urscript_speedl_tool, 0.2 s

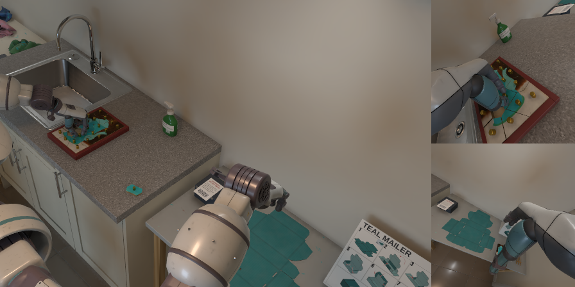R 208 931 758, 0 100 0, 72 0 70, 119, tips 21 -14 152, 30 130 154, 6 130 155. L -484 1325 1491, 3 100 1, -84 3 -54, 1, tips 21 -43 153, 24 -74 155, 9 -54 86. Base. Camera 2286, 6 66 74, 100 -10 0

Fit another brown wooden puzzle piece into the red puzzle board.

speedl(in_tool([0.000, 0.000, 0.000, 0.00, 0.00, 0.00]), a=5) # right
rq_move(0) # right
set_thumb([0.000, 0.000, 0.000]) # right
set_index([0.000, 0.000, 0.000]) # right
set_middle([0.000, 0.000, 0.000]) # right
speedl(in_tool([0.005, 0.002, -0.042, 0.00, 0.00, 0.00]), a=5) # left
rq_move(225) # left
set_thumb([0.000, 0.047, 0.000]) # left
set_index([-0.005, -0.040, -0.005]) # left
set_middle([0.000, 0.001, 0.012]) # left
set_base([0.000, 0.000, 0.00])
